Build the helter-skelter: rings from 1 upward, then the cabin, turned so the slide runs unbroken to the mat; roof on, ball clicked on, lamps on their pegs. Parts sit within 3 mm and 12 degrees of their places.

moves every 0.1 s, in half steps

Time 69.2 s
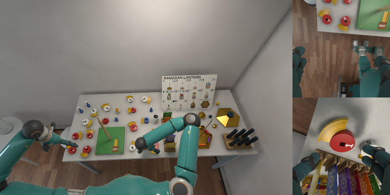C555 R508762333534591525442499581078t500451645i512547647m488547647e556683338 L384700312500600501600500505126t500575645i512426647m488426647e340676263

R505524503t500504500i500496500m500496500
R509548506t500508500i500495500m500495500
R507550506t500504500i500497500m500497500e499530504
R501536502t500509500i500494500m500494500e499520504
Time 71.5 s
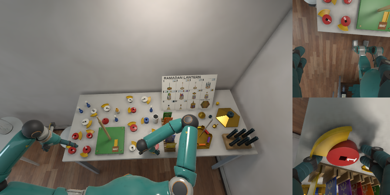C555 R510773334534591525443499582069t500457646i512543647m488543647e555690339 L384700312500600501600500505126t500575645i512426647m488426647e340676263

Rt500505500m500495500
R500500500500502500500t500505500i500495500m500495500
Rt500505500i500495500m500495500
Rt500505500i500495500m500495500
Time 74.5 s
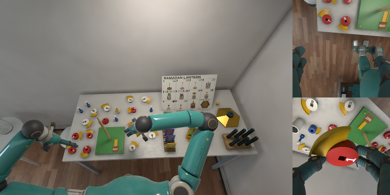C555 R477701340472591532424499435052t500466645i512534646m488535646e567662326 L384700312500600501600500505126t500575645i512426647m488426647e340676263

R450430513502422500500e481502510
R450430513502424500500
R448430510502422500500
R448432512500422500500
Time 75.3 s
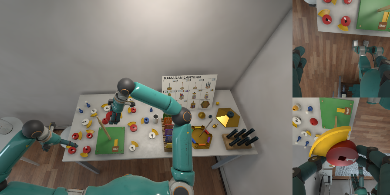C555 R449673345459590490522499402052t500466645i512534646m488535646e538661334 L384700312499600501600501505126t500575645i512426647m488426647e340676263

R382488521502470500500e364486484
R401502518502486500500
R429506512
R463504510
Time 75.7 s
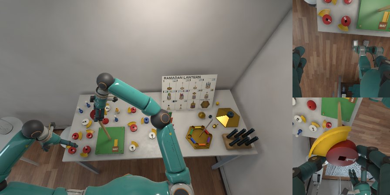C555 R430674348460591486532499405052t500466645i512534646m488535646e513659330 L384700312499600501600501505126t500575645i512426647m488426647e340676263

hold
hold
hold
R500510500500496498500
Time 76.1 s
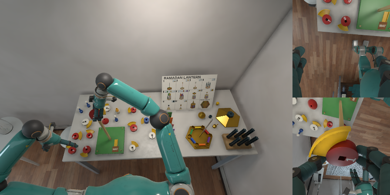C555 R430674349460591487532500405052t500466645i512534646m488535646e511659329 L384700312499600501600500505126t500575645i512426647m488426647e340676263

R500522498501494496500
R502534500501496496500
R502538500
R502546500
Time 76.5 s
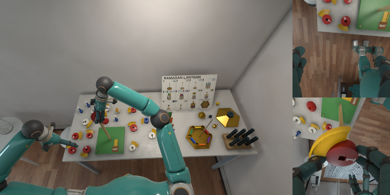C555 R430681348462591486534500406052t500466645i512534646m488535646e513662332 L384700312500600501600500505126t500575645i512426647m488426647e340676263

R500552498e521524517
R500554500
R500554500
R500556500
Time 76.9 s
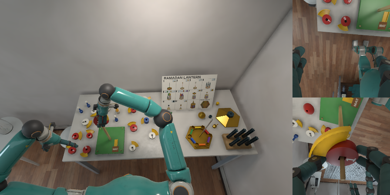C555 R430693348462592486534500406052t500466645i512534646m488535646e517668335 L384700312500600501600500505126t500575645i512426647m488426647e340676263

R500564500
R498578500
R498590500e519546517
R500596500e519546515
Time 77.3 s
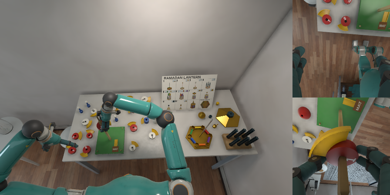C555 R430710348462592486534500406052t500466645i512534646m488535646e521677339 L384700312500600501600500505126t500575645i512426647m488426647e340676263

R500598500e515552514
R498600500e514554511
R498600500e512556509
R498600500e511554507
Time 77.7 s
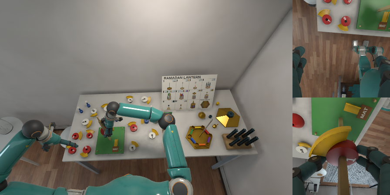C555 R430732348462592486534500406052t500466645i512534646m488535646e524689341 L384700312500600501600500505126t500575645i512426647m488426647e340676263

R499598498e509552504
R499598498e503552503
R498598500e502554500
R498596500e500554498
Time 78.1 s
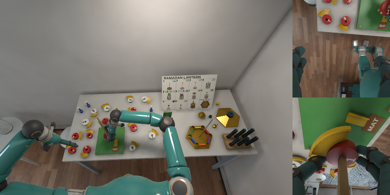C555 R430753348462592486534500406052t500466645i512534646m488535646e525700342 L384700312499600501600500505126t500575645i512426647m488426647e340676263

R499590498e497550497
R499572498e499540496
R499550498e499528498
R499526498e499514498
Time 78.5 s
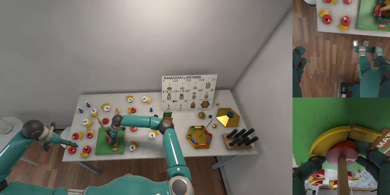C555 R430767348462592486534500406052t500466645i512534646m488535646e525709341 L384700312500600501600500505126t500575645i512426647m488426647e340676263

R498510500500498500500e498506500
Re498498500
hold
Rt500517496i500487497m500486497
R499500498t500506499i500495499m500495499
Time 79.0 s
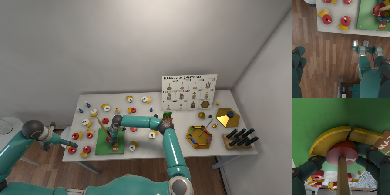C555 R430767348463592486535500406052t500465645i512534646m488535646e525709341 L384700312499600501600500505126t500575645i512426647m488426647e340676263

R499502498t500499500i500501500m500501500
R498500500t500498500i500502500m500502500
Rt500497500i500504500m500503500
R498498500t500497500i500505500m500504500
R502492500t500487500i500514500m500512500
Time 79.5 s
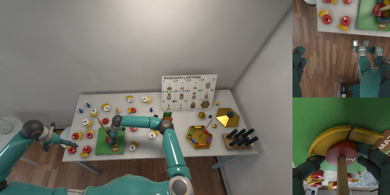C555 R430768348463592486535500406059t500462645i512537646m488538646e525709341 L384700312500600501600500505126t500575645i512426647m488426647e340676263

R513466505t500481500i500520500m500518500
R528440513500502500500t500484500i500516500m500515500
R550432522500512500500i500509500
R569438531500526500500
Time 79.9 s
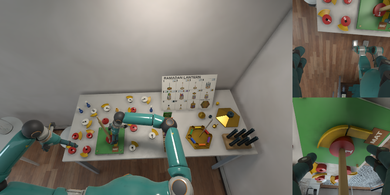C555 R436757351462592487531500405093t500444645i512555646m488554647e531704342 L384700312500600501600500505126t500575645i512426647m488426647e340676263

R562462533500550500500e572464501
R542482531500570500500
R530492528498580500500
R526494527498582500500
